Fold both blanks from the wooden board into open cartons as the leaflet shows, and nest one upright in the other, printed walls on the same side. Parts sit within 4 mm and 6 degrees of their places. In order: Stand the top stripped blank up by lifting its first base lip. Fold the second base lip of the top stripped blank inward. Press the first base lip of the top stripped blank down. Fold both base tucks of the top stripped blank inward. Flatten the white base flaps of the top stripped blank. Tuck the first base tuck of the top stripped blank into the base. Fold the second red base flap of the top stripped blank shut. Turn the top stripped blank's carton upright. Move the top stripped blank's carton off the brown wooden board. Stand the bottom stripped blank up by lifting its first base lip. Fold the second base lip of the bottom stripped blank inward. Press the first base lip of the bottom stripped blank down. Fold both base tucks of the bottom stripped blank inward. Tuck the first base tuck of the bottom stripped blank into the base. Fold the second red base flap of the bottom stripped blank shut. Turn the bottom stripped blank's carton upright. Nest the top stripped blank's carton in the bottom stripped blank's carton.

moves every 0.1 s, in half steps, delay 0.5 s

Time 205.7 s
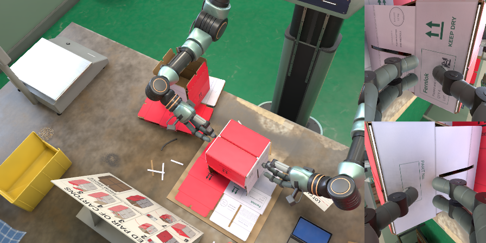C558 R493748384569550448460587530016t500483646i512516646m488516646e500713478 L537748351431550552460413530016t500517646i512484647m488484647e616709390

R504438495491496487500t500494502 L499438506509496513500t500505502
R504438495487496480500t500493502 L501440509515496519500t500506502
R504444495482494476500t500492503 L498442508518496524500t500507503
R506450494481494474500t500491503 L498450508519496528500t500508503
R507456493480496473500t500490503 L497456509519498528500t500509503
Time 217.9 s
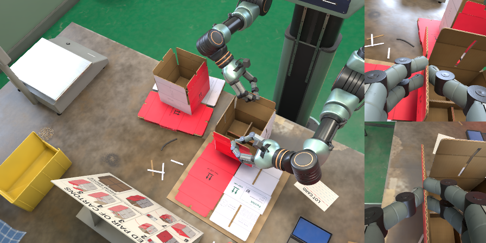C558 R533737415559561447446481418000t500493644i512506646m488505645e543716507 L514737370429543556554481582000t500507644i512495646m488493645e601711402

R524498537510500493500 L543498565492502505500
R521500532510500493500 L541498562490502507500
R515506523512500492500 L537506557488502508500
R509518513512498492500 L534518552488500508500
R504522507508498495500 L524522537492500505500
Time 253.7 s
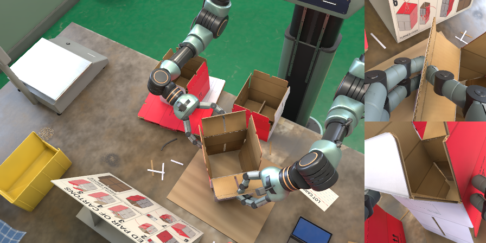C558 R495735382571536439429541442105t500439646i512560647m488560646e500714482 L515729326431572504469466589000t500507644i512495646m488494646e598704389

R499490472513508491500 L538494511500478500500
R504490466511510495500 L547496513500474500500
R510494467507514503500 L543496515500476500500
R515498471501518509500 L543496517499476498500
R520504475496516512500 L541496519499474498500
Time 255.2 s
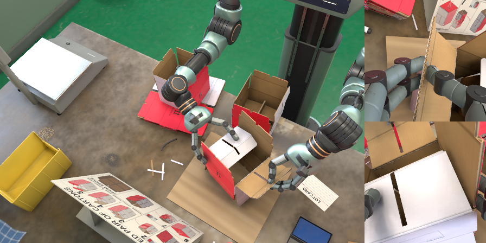C558 R500737366554545429416527454105t500439646i512560647m488560646e512716474 L537728334437572471431465563000t500507644i512495646m488494646e614717412

hold
hold
hold
hold
L502498503492504503500t500486493i500516491m500513493
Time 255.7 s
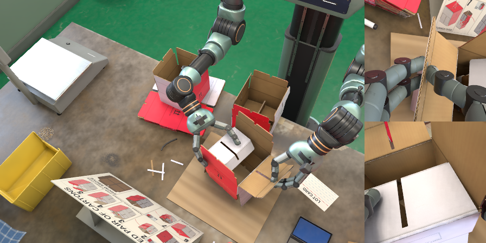C558 R500739364549547427414516452105t500439646i512560647m488560646e515716474 L539728335439573469428465560000t500507644i512495646m488494646e614717414

L503498505486510507500t500501500i500501500m500501500
L506498506482512509500t500501500i500499500m500499500
L507500507481512510500t500502500i500498500m500497500
L510498515477502515500t500502499i500497499m500496499
L514496522471492521500t500506500i500494500m500492500
L516496525466490525500t500507500i500493500
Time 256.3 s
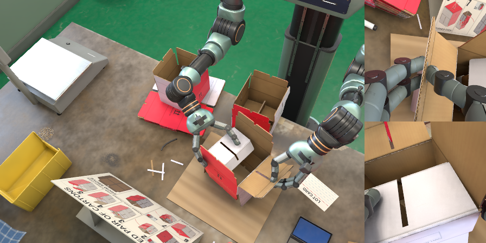C558 R500739364549547427414516452105t500439646i512560647m488560646e515716474 L539728335438572468429466562000t500507644i512495646m488494646e615718415

L515496526466490525500t500504501
L515498523467488526500i500498500
L516498521470490527500
L515500516475492524500
L512502511481492522500
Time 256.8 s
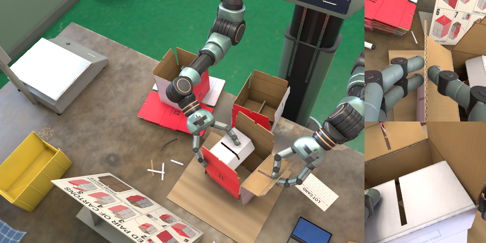C558 R500739364549547427414516452105t500439646i512560647m488560646e515716474 L541728337428555457436472571005t500512644i512490646m488490646e624719426

L511502510484494520500
L511500510485496517500
L511500510488496515500
L508500509490496514500
L505500508489496512500
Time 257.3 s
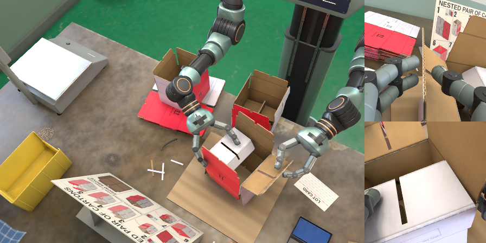C558 R500739364549547427414516452105t500439646i512560647m488560646e515716474 L544727343424523439435477573014t500516645i512485646m488485646e631717445

L505500508489496512500
L506500506490496511500
hold
L503496501
hold
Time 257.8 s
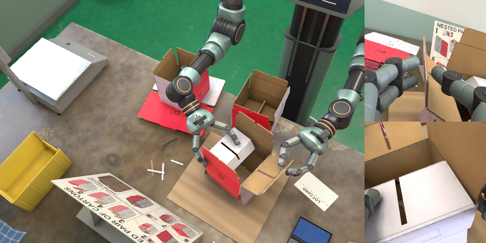C558 R500739364549547427414516452105t500439646i512560647m488560646e515716474 L547727344425503434435476572014t500516645i512485646m488485646e633716450

hold
L505494511497496499500t500495500i500504500m500505500
L507492517496492498500
L506494513t500495500i500504500
Lt500495500i500504500m500505500
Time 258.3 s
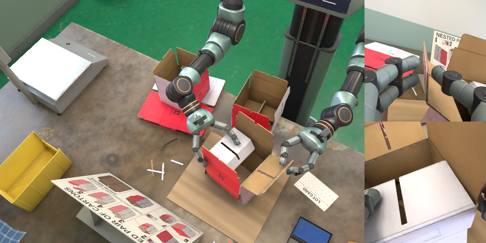C558 R500739364549547427414516452105t500439646i512560647m488560646e515716474 L548727345427494432435476572014t500516645i512485646m488485646e633716451

L501498502498500501500t500495500i500504500m500505500
L501500502496500498500t500495500i500504500m500505500
L503508501483500485500t500499500i500501500m500501500
L503516501469500470500t500488493i500509495m500509495
L501522502461498463500t500476485i500519490m500519490
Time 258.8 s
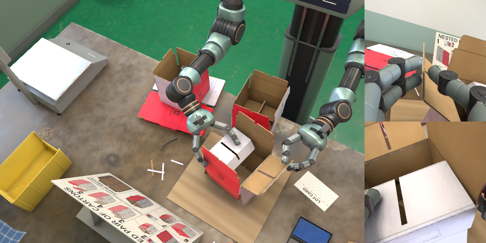C558 R500739364549547427414516452105t500439646i512560647m488560646e515716474 L549726347429494430432478570005t500511645i512489646m488489646e632714455

L499524503461498463500t500469478i500525486m500525485
L498522504463500462500
L496518505460500461500
L497512507461498463500t500471480
L497506509461498463500
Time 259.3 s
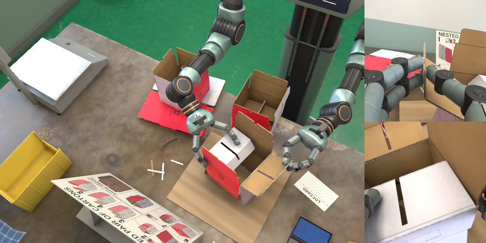C558 R500739364549547427414516452105t500439646i512560647m488560646e515716474 L549728347428493431431494572000t500508646i512491647m488492647e632715453

L495504511462500460500
L496504508464500464500
L498502504480500480500
L501504502496500493500
R499486498 L502494499513500513500
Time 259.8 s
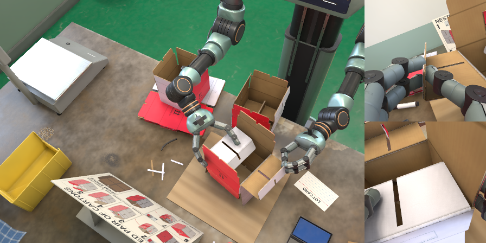C558 R500739364549547427414516452105t500439646i512560647m488560646e515716474 L548734348427493432437544564000t500506644i512492646m488493646e632715452

R495476503 L503478498529500529500
R475480528 L502466499537500538500
R452490555 L501464504540502539500
R440496568 L498466508538502540500
R444500563498500501500 L498470508536500536500
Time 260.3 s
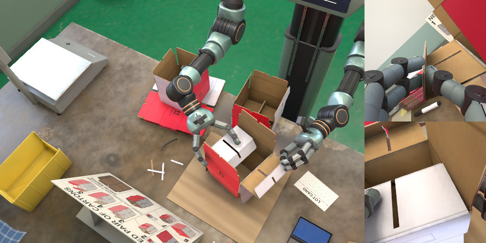C558 R500739365549547427414516452105t500439646i512560647m488560646e515716473 L547734349426495433450570551000t500505644i512492646m488493646e632715452

R474512541493492504500 L499482506521500522500
R503524519488482510500
R520532508487478513500
R525532505487478513500
R532524501490482511500 L503498501500500500500
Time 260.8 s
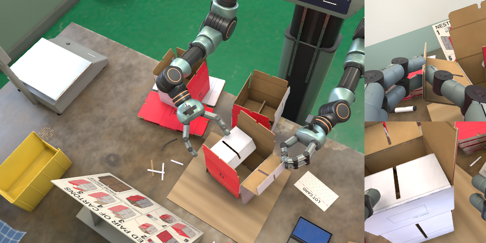C558 R491736374549547427414516452105t500439646i512560647m488560646e506716483 L547727349427493432434530568000t500506644i512492646m488493646e631714455

R534518497493486507500
R522508497
R509502499498498501500
R503498501
hold
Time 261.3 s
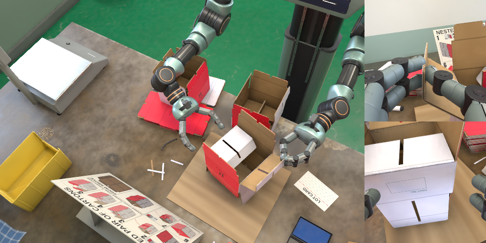C558 R490742380556544430421503439105t500439646i512560647m488560646e503716486 L547725349428493431431517571000t500506644i512492646m488493646e629714457

Lt500472481i500525486
hold
L503500501t500485492i500513494m500513494
L504500499t500499500i500501500m500501500
L503498498t500501500i500499500m500499500
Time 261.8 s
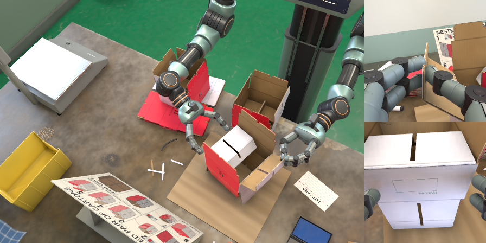C558 R495745379559544432425498434105t500439646i512560647m488560646e506716484 L547725350428493431431517570000t500506644i512492646m488493646e629714457

Lt500502500i500497500m500497500
L503498501t500503499i500497499m500497499
Lt500509500i500492500m500492500
Lt500510500i500492500m500492500
Li500495501
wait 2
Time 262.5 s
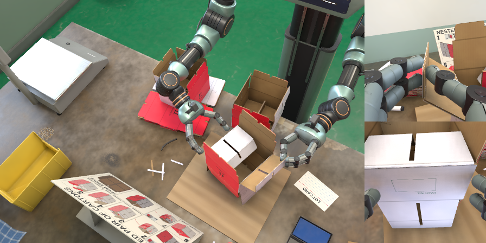C558 R495745379559544432425498434105t500439646i512560647m488560646e506716484 L547725349428493431431517571001t500508645i512490646m488491646e630714456

Lt500501501
L509498506t500509501i500491500m500491501
L522500515t500514501i500486500m500486501
L534502523t500512500m500487500
L544500531
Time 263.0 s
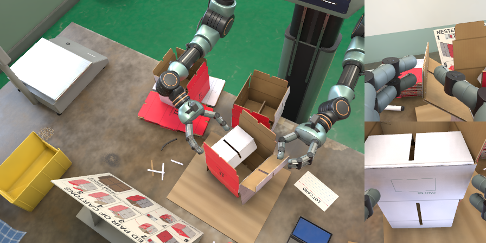C558 R495745379559544432425498434105t500439646i512560647m488560646e506716484 L547725349428493431431517571019t500519645i512482647m488483646e630714456

L548502533
L550502529
L534506511503512508500
L509514485508532523500
L494516466514546529500
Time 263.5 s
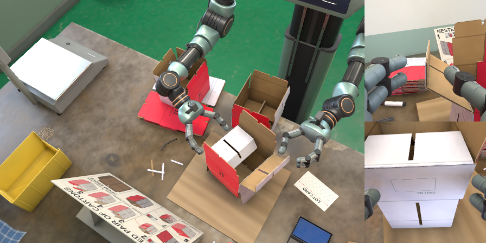C558 R495745379559544432425498434105t500439646i512560647m488560646e506716484 L552725352428493431431517571044t500531646i512470647m488470647e634713459

L493510459521550525500
L491506465527552518500
L492504474528550510500
L496500479533552502500
L498500482536550496500
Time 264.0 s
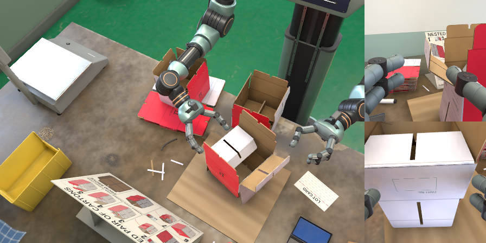C558 R495745380559544432425498434105t500439646i512560647m488560646e506716484 L560727355419488443442507581047t500533646i512468647m488468646e650711454

L498500482538546489500
L496498483542544484500
L496498486542538480500
L495498489543534474500
L495498489544532469500
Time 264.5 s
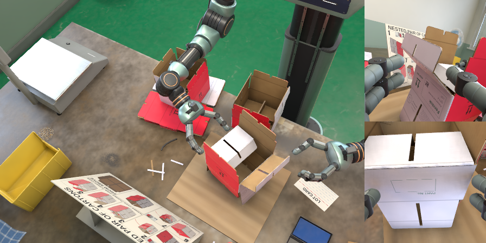C558 R495745379559544432425498434105t500439646i512560647m488560646e506716484 L557729347402487484487477597048t500533646i512468647m488468646e655714423

L492500488543528467500
L488500486544524464500
L483502485544520461500
L478504481545518459500
L474504479542514458500
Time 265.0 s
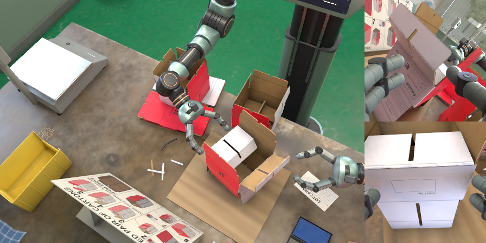C558 R495745379559544432425498434105t500439646i512560647m488560646e506716484 L556730344402504520513440579048t500533646i512468647m488468646e650711403

L468506473541512456500
L464510471536508457500
L466508474529506464500
L482502488516502480500
hold
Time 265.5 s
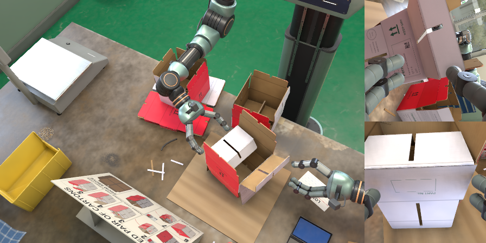C558 R495745379559544432425498434105t500439646i512560647m488560646e506716485 L552732339414523545499411545048t500533646i512468647m488468646e636708387

hold
hold
hold
hold
L498498501
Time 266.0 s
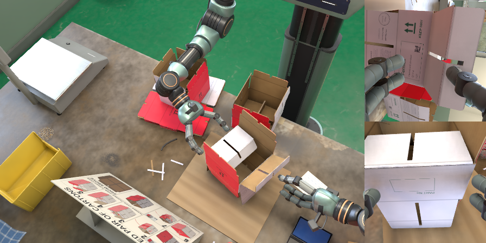C558 R494745379559544432425499434105t500439646i512560647m488560646e506716485 L545734333425533557474406521048t500533646i512468647m488468646e617697373

hold
hold
R521498503501506502500 L494498513
R538498504501512502500 L485500522
R528496503500510500500 L478494531
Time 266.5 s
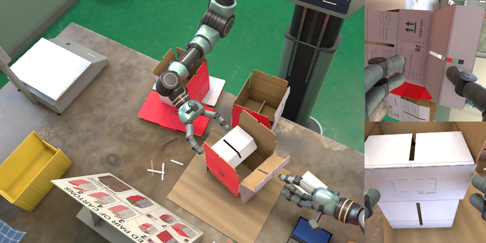C558 R495745379559544432425498434105t500439646i512560647m488560646e506716485 L545734333425533557474406521048t500533646i512468647m488468646e617697373

R509496503 L474488536
L469492537500506500500
R498500501 L467500534500512500500
L469504533499514498500
L469504533499514498500t500493499
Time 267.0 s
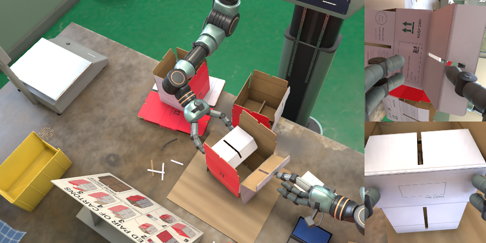C558 R499745379555545429421498438105t500439646i512560647m488560646e511718487 L543734336425533557474406521048t500533646i512468647m488468646e617699374

L470508531498516497500t500491499
L475510531496516493500t500489499
L483504521487510487500t500494499
R501498504 L492500513478502481500t500501500
R496498512 L498498511484500487500
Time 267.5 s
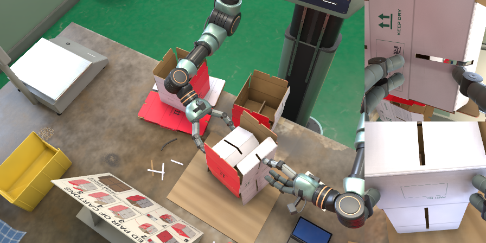C558 R500745379554545429421498439105t500439646i512560647m488560646e512718487 L535733345430533563477406524055t500540646i512468647m488468646e612701378

R490498518t500501500
R492498513
L500498500500500500500
R500498500
hold
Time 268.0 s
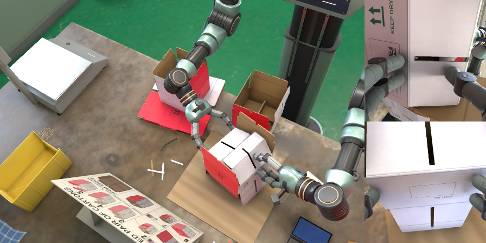C558 R499745380554545429421499439105t500438646i512560647m488560646e512718487 L530735350440547564469412536046t500532645i512468647m488468646e605701381

hold
hold
L503498505
R499498503 L503498505
hold
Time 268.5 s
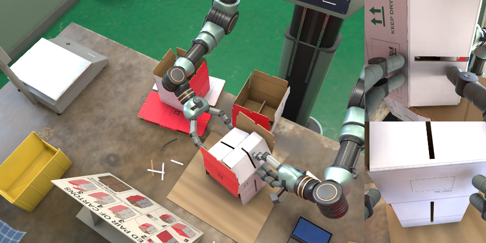C558 R498745382554545429421499439104t500439646i512560647m488560646e511718490 L529735350440548564468412536048t500533645i512468647m488468646e605702382

hold
hold
R501488504497500502500t500508500i500492500m500491500
R499476506493500504500t500511500i500489500m500487500
R498472504491502504500t500510500i500489500m500488500
R496472501489502505500t500507500i500489500m500488500
